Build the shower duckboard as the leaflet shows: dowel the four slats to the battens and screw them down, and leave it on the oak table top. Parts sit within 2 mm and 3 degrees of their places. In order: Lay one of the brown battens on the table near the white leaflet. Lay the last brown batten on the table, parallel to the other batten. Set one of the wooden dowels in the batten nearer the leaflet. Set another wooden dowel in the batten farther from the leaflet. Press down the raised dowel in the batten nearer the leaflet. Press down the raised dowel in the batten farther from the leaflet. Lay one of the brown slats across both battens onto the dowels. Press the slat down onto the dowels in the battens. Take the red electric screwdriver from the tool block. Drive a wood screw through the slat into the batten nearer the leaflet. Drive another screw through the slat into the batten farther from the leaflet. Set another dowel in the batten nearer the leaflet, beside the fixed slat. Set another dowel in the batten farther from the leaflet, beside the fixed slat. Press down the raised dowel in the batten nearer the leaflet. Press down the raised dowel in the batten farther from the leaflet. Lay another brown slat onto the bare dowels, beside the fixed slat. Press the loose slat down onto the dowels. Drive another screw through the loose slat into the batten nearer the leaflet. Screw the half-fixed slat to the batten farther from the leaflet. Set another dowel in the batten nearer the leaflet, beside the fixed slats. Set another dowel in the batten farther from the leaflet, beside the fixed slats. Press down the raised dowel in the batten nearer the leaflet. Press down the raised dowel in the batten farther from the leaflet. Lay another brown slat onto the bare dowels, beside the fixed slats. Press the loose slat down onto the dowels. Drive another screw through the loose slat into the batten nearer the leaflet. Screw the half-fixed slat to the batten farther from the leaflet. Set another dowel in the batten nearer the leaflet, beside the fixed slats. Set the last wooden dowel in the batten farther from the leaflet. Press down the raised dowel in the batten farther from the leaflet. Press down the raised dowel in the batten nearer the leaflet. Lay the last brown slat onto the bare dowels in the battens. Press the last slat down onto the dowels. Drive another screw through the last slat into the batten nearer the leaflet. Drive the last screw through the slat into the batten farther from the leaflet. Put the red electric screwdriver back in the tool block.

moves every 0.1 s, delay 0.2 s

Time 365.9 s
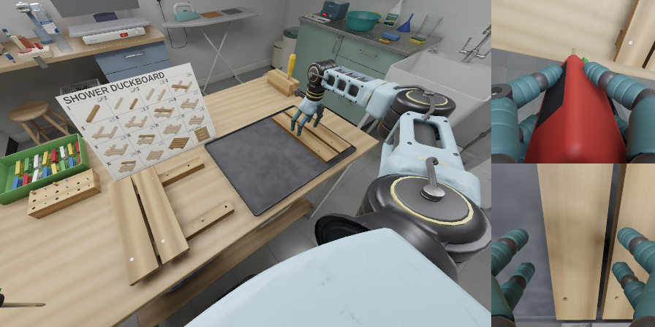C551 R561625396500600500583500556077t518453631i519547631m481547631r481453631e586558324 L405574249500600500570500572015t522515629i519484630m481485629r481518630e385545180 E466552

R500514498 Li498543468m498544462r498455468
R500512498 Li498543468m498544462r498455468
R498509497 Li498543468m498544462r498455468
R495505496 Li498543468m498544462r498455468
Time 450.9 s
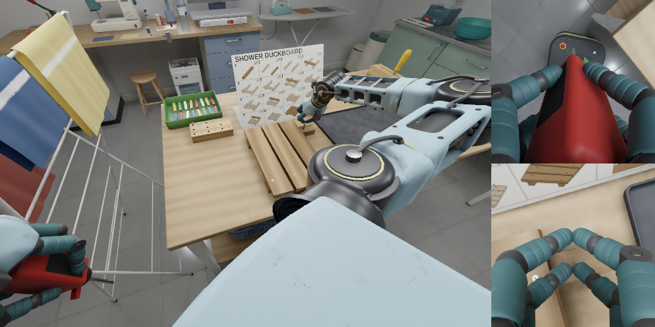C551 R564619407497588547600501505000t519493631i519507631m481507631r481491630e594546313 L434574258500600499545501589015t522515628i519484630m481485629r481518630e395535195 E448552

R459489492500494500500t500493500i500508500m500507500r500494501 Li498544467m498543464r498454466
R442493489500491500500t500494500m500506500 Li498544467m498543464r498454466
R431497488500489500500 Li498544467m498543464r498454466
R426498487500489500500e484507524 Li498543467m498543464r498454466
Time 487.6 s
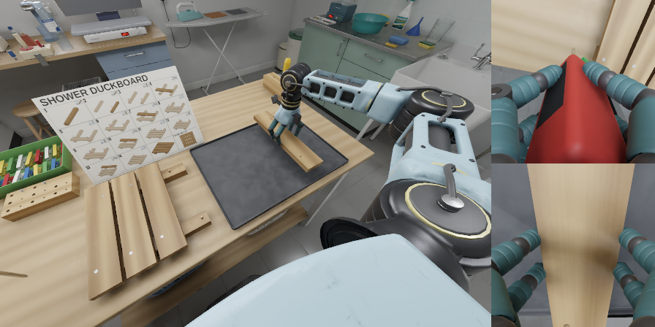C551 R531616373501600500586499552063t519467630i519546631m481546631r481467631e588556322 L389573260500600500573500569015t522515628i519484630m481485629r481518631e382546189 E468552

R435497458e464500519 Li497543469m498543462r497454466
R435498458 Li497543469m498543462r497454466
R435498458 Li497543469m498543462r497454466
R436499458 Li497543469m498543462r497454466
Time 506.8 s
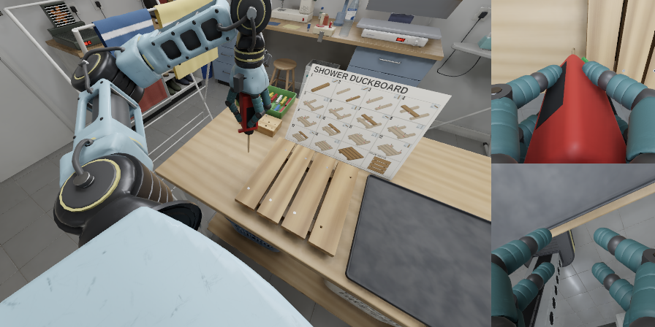C551 R616601236500600500556500417036t519474631i519526631m481526631r481474631e607552160 L502573348500600500584500446015t522515628i519484630m481485629r481518631e432546337 E544552

Li497543469m498543462r498454466 B490537422
Li497543469m498543462r498454466 B490536425
Li497543469m498543462r498454466 B491533430
Li497543469m498543462r498454466 B492531436
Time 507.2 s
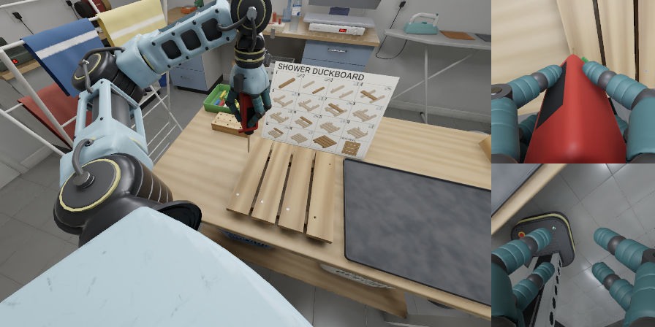C551 R617601236500600500556500417036t519474631i519526631m481526631r481474631e607552160 L503573348500600500584500446015t522515628i519484630m481485629r481518631e432546337 E544552

Li497543469m498543462r498454466 B493527443
Li497543469m498543462r498454466 B494522452
R500500499 Li497543469m498543462r498454466 B495517463
Li497543469m498543462r498454466 B496512474
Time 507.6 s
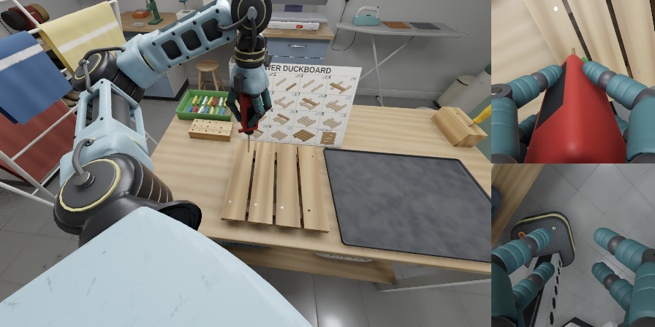C551 R617601236500600500556500417036t519474631i519526631m481526631r481474631e607552160 L503574348500600500584500446015t522515628i519484630m481485629r481518631e433546337 E544552

Li497543469m498543462r498454466 B498507486
Li498543469m498543462r498454466
Li498543469m498543462r498454466
Li498543469m498543462r498454466
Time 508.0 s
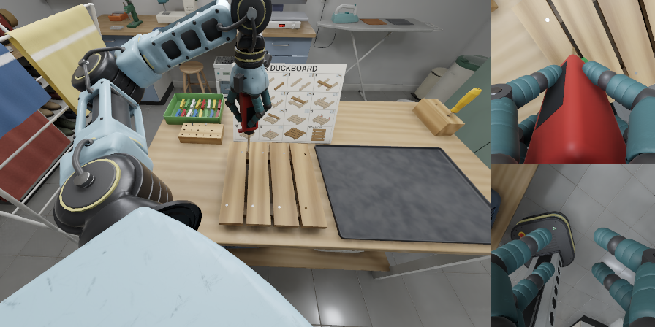C551 R617601236500600500556500417036t519474631i519526631m481526631r481474631e607552160 L503573348500600500584500446015t522515628i519484630m481485629r481518631e433546337 E544552

Li498543469m498543462r498454466
Li498543469m498543462r498454466
Li498543469m498543462r498454466
Li498543469m498543462r498454466
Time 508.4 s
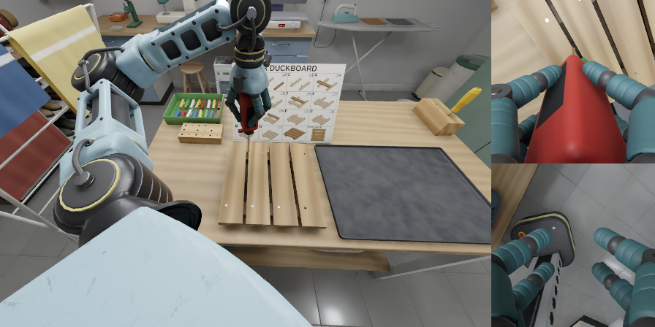C551 R616601236500600500556500417036t519474631i519526631m481526631r481474631e607552160 L502573348500600500584500446015t522515628i519484630m481485629r481518631e432546337 E544552

Li498543469m498543462r498454466
Li498543469m498543462r498454466
Li498543469m498543462r498454466
Li498543469m498543462r498454466
Li498543469m498543462r498454466
L497498501i498543469m498543462r498454466
L489498509500497500500i498543469m498543462r498454466
L477499520500494500500i498543469m498543462r498454466
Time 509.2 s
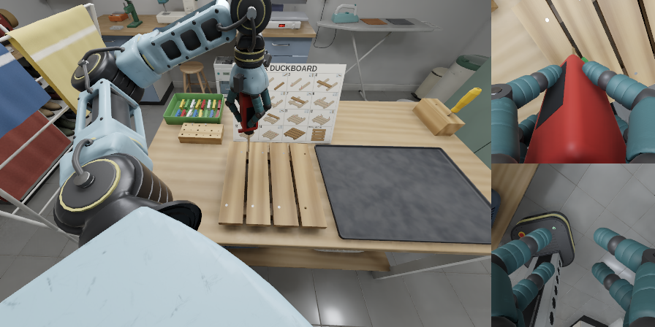C551 R616601236500600500556500417036t519474631i519526631m481526631r481474631e607552160 L502573348500600500584500446015t522515628i519484630m481485629r481518631e432546337 E544552

L463499532500491500500i498543469m498543462r498454466
L453499542500489500500i498543469m498543462r498454466
L447498548500488500500i498543469m498543462r498454466
L444498550500487500500i498543469m498543462r498454466
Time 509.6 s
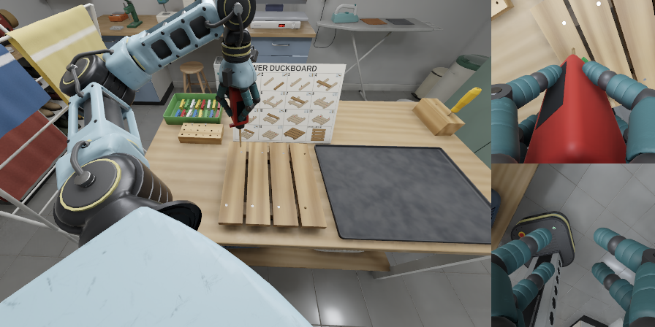C551 R616601236500600500556500417036t519474631i519526631m481526631r481474631e607552160 L492573358500600500589500454015t522515628i519484630m481485629r481518631e425548333 E544552

L444498551500486500500i498543469m498543462r498454466
L444499551500486500500i498543469m498543462r498454466
L444502551500486501500i498543469m498543462r498454466
L444506550501486501500i498543469m498543462r498454466
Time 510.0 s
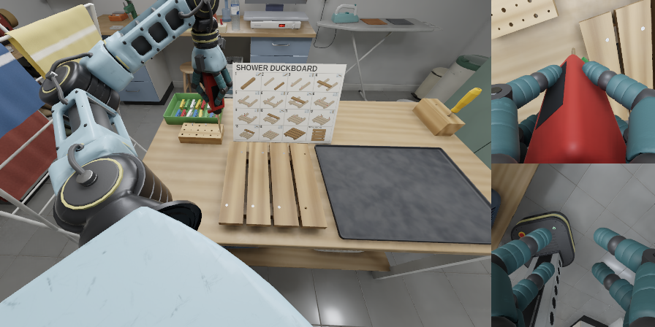C551 R617601236500600500556500417036t519474631i519526631m481526631r481474631e607552160 L473573376501600498595498469015t522515628i519484630m481485629r481518631e420549329 E544552

L446514548501486501500i498543469m498543462r498454466
L449521545501487501500i498543469m498543462r498454466
L455524539501488501500i498543469m498543462r498454466
L463522532501490501500i498543469m498543462r498454466
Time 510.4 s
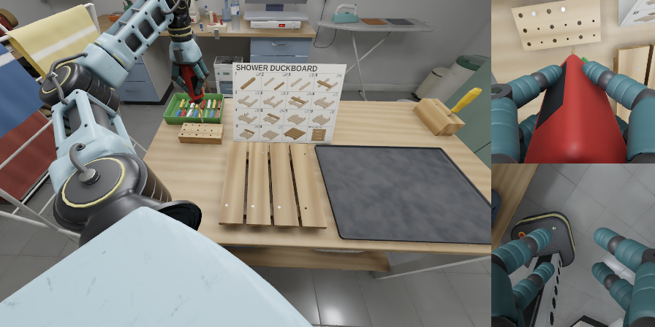C551 R617601236500600500556500417036t519474631i519526631m481526631r481474631e607552160 L456577391502600497599498484015t522515628i519484630m481485629r481518631e420549330 E544552

L473516524501492501500i498543469m498543462r498454466
L482510516502495501500i498543469m498543462r498454466
L490505508i498543469m498543462r498454466
Li498543469m498543462r498454466
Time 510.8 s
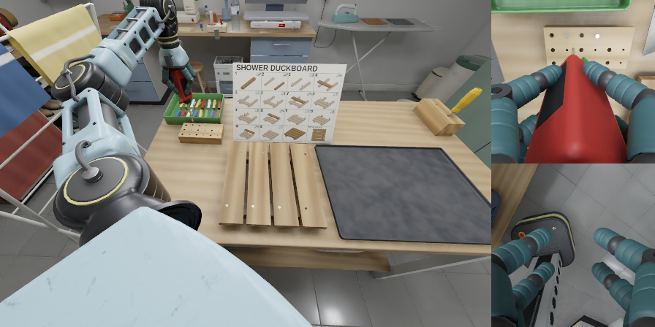C551 R617601236500600500556500417036t519474631i519526631m481526631r481474631e607552159 L443585403502600497600498495015t522515628i519484630m481485629r481518631e424549332 E544552

Li498543469m498543462r498454466
Li498543469m498543462r498454466
Li498543469m498543462r498454466
Li498543469m498543462r498454466
L500502500i498543469m498543462r498454466
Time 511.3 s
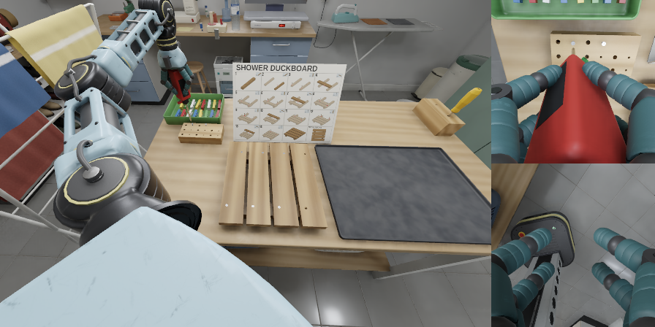C551 R617601236500600500556500417036t519474631i519526631m481526631r481474631e607552160 L441586405501600498600499497015t522515628i519484630m481485629r481518631e425550333 E544552

L501506501i498543469m498543462r498454466
L501508501501499500500i498543469m498543462r498454466
L501507500i498543469m498543462r498454466
L500506498i498543469m498543462r498454466
L500504498i498543469m498543462r498454466
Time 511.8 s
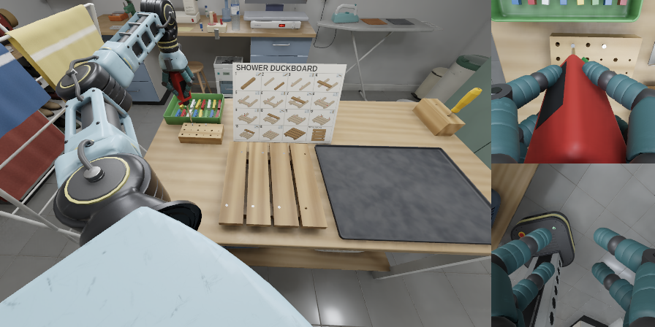C551 R617601236500600500556500417036t519474631i519526631m481526631r481474631e607552160 L442589406501600499600499497015t522515628i519484630m481485629r481518631e425550333 E544552

L500504498i498543469m498543462r498454466
L500504498i498543469m498543462r498454466
Li498543469m498543462r498454466
Li498543469m498543462r498454466
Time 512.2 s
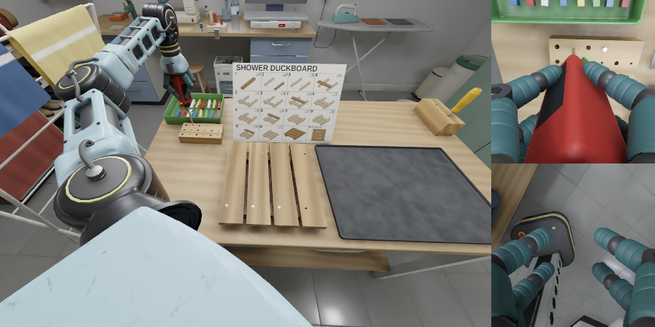C551 R617601236500600500556500417036t519474631i519526631m481526631r481474631e607552160 L442591406501600499600499498015t522515628i519484630m481485629r481518631e424550332 E544552

Li498543469m498543462r498454466
Li498543469m498543462r498454466
Li498543469m498543462r498454466
L499501499i498543469m498543462r498454466
